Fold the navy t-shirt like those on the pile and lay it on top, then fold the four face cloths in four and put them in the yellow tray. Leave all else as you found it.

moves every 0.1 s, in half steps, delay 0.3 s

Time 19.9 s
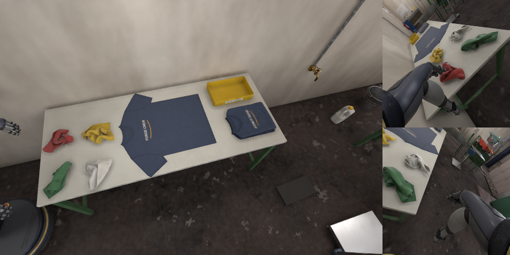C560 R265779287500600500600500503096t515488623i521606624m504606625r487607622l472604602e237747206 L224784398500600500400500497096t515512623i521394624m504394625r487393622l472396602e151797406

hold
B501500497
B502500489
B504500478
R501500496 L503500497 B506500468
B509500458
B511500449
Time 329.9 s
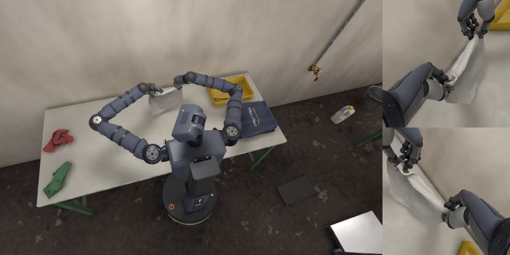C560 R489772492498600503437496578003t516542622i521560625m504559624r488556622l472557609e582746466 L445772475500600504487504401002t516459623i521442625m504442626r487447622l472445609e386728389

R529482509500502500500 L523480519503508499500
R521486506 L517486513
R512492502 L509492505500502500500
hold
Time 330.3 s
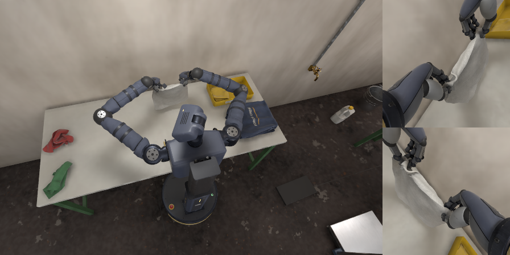C560 R497766495497600503438496578003t516542622i521560625m504559624r488556622l472557609e590745464 L452766481500600505481505402002t516459623i521442625m504441626r487447622l472445609e391724395

L500500500
hold
hold
hold
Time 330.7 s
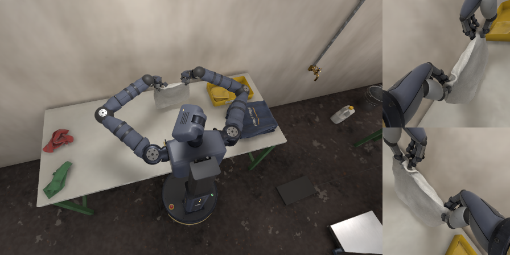C560 R500765495497600504438495579003t516542622i521560625m504559624r488556622l472557609e592744463 L454764482500600505479505402002t516459623i521442625m504441626r487447622l472445609e392724398

hold
hold
hold
hold
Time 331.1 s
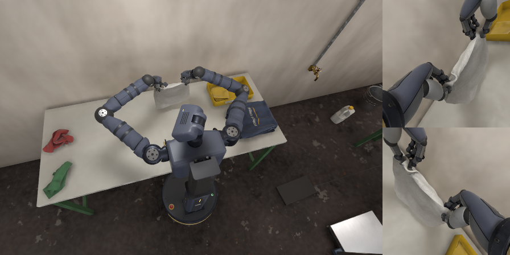C560 R500765495497600504438496579003t516542622i521560625m504559624r488556622l472557609e592744463 L454765482501600505479505402002t516459623i521442625m504441626r487447622l472445609e392724397

hold
hold
hold
hold
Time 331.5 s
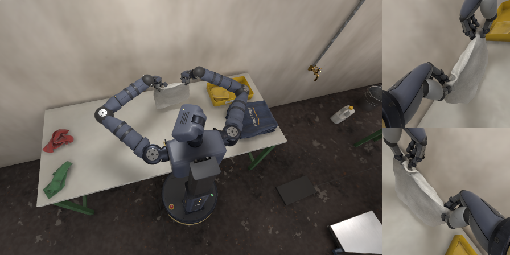C560 R499765495497600504438496579003t516542622i521560625m504559624r488556622l472557609e592744463 L454765482501600505479505402002t516459623i521442625m504441626r487447622l472445609e392724397

hold
hold
hold
hold
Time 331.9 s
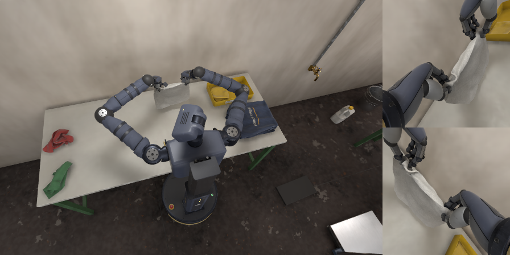C560 R499765495497600504438496579003t516542622i521560625m504559624r488556622l472557609e592744463 L454765482501600505479505402002t516459623i521442625m504441626r487447622l472445609e392724397

hold
hold
hold
hold
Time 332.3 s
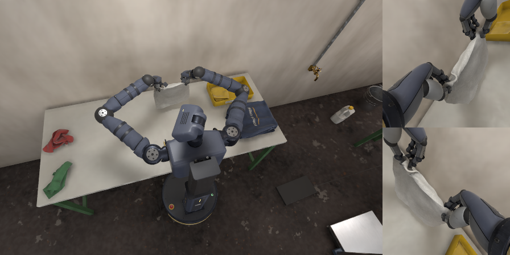C560 R499765495497600504438496579003t516542622i521560625m504559624r488556622l472557609e592744463 L454765482501600505479505402002t516459623i521442625m504441626r487447622l472445609e392724397

hold
hold
hold
R505500487e512496496 L501500485
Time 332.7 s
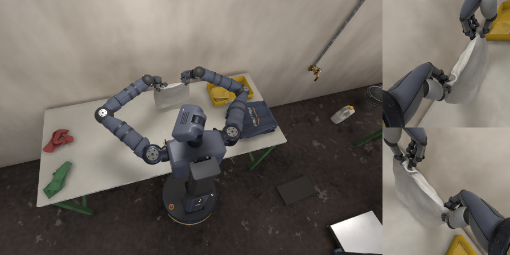C560 R499765495497600504438496579003t516542622i521560625m504559624r488556622l472557609e592744463 L454765482501600505479505402002t516459623i521442625m504441626r487447622l472445609e392724397

R511500470e520492493 L505500470
R516500453502498501500 L510500452
R519502443 L512502440500502500500
R522504438500498500500 L512506434e481496465
R524508436 L513510432500502500500e483496466
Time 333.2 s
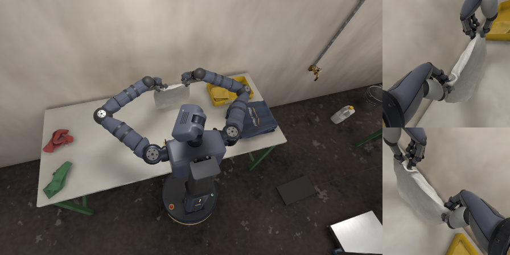C560 R501765491497600504438495579003t516542622i521560625m504559624r488556622l472557609e594743462 L455765478501600505479505402002t516459623i521442625m504441626r487447622l472445609e391724396

R524510436500498500500 L514512435e484504470
R521512439500496500500 L515514439498502499500e487504473
R519516445 L513518443e488504476
R515522448498498499500 L514524446498502499500e488508481
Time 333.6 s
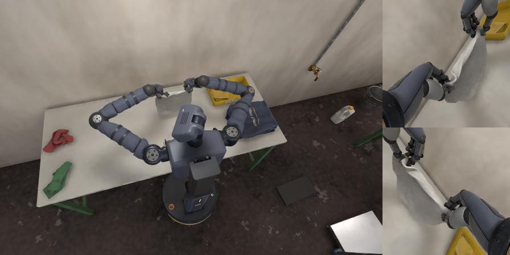C560 R506767477497600505437494578003t516542622i521560625m504559624r488556622l472557609e600744460 L458766463501600506478506403003t516459623i521442625m504441626r487447622l472445609e387723389

R514536452 L512538451e490512486
R513552460 L509552460
R506560485 L504558484
R498560512 L498560512
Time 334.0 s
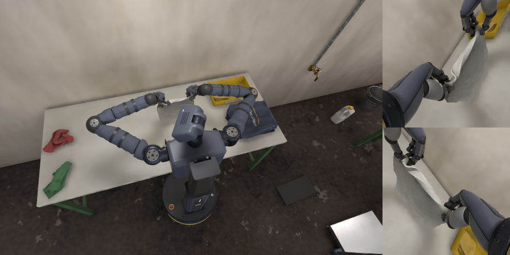C560 R509771465496600505436494576003t516542622i521560625m504559624r488556622l472557609e604745458 L461771451502600506476506403003t516459623i521442625m504441626r487447622l472445609e385725383

R490552539 L490554539
R485544556 L483546556
R484542558 L482542559e506516524
R485542556 L481544555
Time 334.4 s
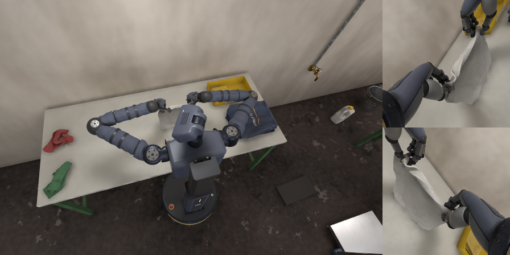C560 R510783463496600504436494576003t516542622i521560625m504559624r488555622l472557609e606751457 L462783449502600505476505403003t516459623i521442625m504441626r487447622l472445609e383730384

R486544554 L482544553
R486546553e490520503 L484544554
R486546553e488516504 L484546554
R486546553e485518505 L485548552
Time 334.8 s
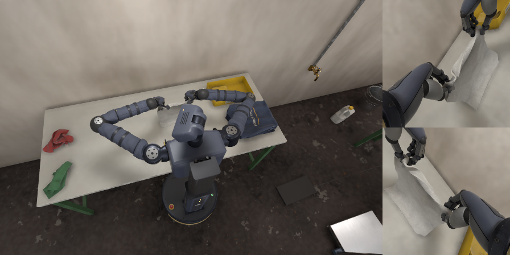C560 R507793476497600504436495576003t516542622i521560625m504559624r488555622l472557609e605757457 L458793461502600505476505403003t516459623i521442625m504441626r487447622l472445609e385734389

R486548553e481522506 L483548551
R487548551e483522504 L483548549
R489544547e483518504 L485546546
R489542541 L487542540
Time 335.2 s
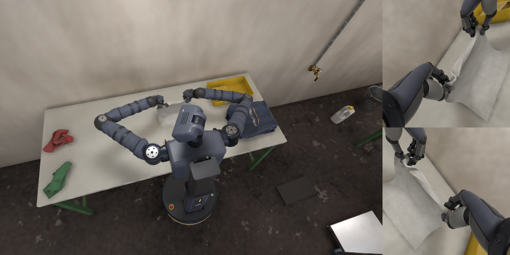C560 R503803487497600504436495576003t516542622i521560625m504559624r488555622l472557609e602761458 L455803473502600504476505403003t516459623i521442625m504441626r487447622l472445609e387739395

R492532533 L488532532
R495524524 L491524522
R498512512 L496512511
hold
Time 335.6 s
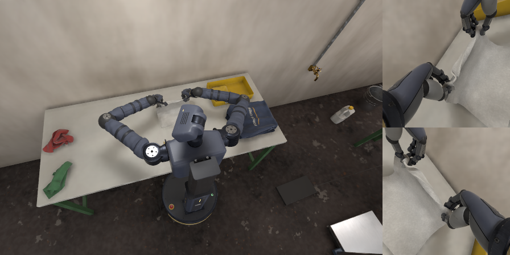C560 R500812496497600504435495576003t516542622i521560625m504559624r488555622l472557609e598765459 L452812482502600504476505403003t516459623i521442625m504441626r487447622l472445609e389744400

R501500503 L499500502
hold
hold
hold
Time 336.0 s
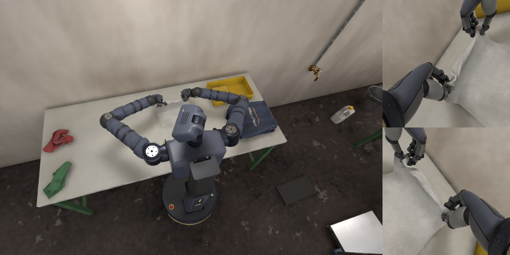C560 R500814498496600504436494576003t516542622i521560625m504559624r488555622l472557609e597767460 L451814484502600505476505403003t516459623i521442625m504441626r487447622l472445609e390746402

R501502496502500501500 L501502492502500501500
R504508491503498503500 L503504482504498500500
R506514485505496504500 L506506472507496498500
R508518479507496505500 L509510465509496499500
R509520476506498507500 L511514459509496499500e486516480
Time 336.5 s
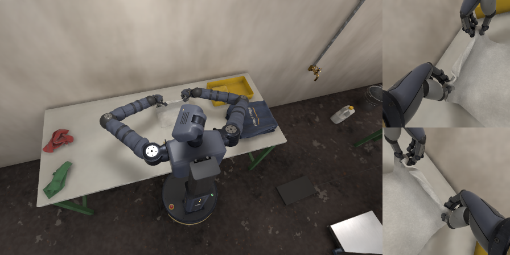C560 R500815498496600505435493576003t516542622i521560625m504559624r488555622l472557609e597767459 L452815483502600506476506403003t516459623i521442625m504441626r487447622l472445609e390746402

R509524471508498507500 L512518457511496500500
R511524470508498507500 L512522457511498498500
R512524468508498507500 L512526457511500498500
R512524468508500507500 L513528460510500497500
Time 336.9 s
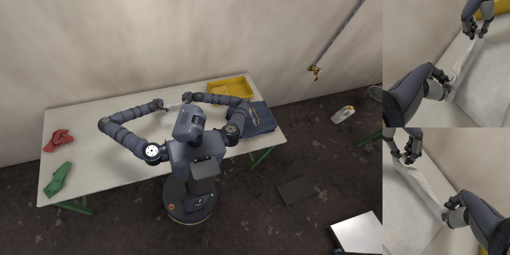C560 R501819493491599510434487574003t516542622i521560625m504559624r488555622l472557609e601770457 L454817475502599513480513403003t516459623i521442625m504441626r487447622l472445609e387750397

R509526469508500507500 L512530462510500497500
R511526470508500507500 L512532464511500498500
R511526472508500507500 L512532464511500498500
R509526476506500507500 L510532468510500497500
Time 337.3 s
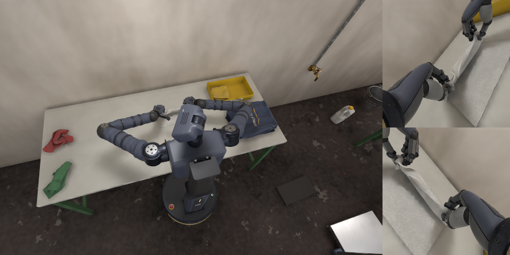C560 R504825486486598516435479573003t516542622i521560625m504559624r488555622l472557609e607775452 L457823467504598521480521404002t516459623i521441625m504441626r487447622l472445609e384757392

R508526479506500507500 L507530475507500498500
R506522485 L506526483504500500500e502518494
R504516491 L504520491
R502508494502500501500 L501510496
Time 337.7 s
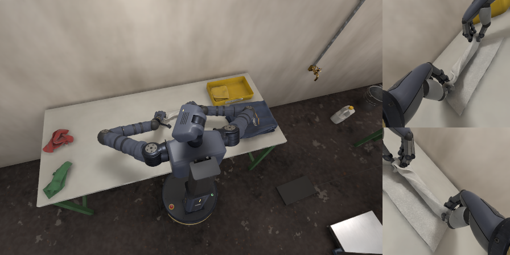C560 R506830481481596521436471571003t516542622i521560625m504560624r488555622l472557609e611781447 L459830460506596529481529406002t516459623i521441625m504441626r487447622l472445609e383767386

hold
hold
hold
R497500507498500499500 L499500504
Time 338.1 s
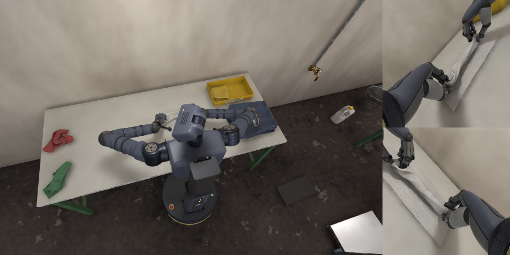C560 R506833479479595523436469571003t516542622i521560625m504560624r488555622l472557609e612784444 L460833458506595530481531407002t516458623i521441625m504441626r487447622l472445609e384769385

R495500513e491490512 L497502507498502499500
R494500515498500499500 L496502509
R494500515497500497500 L497500507498500499500
R495502513 L495498507497500501500
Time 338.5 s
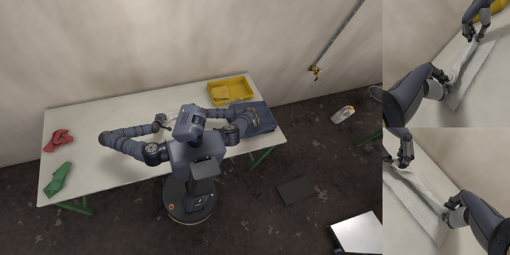C560 R506833480480595522436470571003t516542622i521560625m504560624r488555622l472557609e612784445 L460833458506595530481530407002t516458623i521441625m504441626r487447622l472445609e384769385

R495500513498500499500 L495500507
hold
R499500504 L499500502
hold
